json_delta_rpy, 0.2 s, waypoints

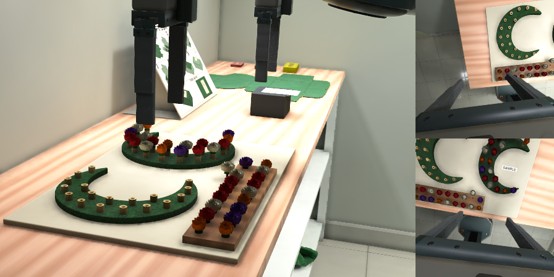R 519 -80 1101, 0 0 -100, 0 -100 0, 128. L 601 388 1117, 0 0 -100, 0 -100 0, 128. Base. Camera 335 1205 1317, 22 -93 -28, -97 -24 4

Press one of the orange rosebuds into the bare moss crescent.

{"right": {"position": {"x": -0.8, "y": 0.2, "z": 0.6}}, "left": {"position": {"x": -0.8, "y": 0.4, "z": 0.6}}, "base": {"forward": 41.0, "left": -6.0, "turn_left": -1.2}}
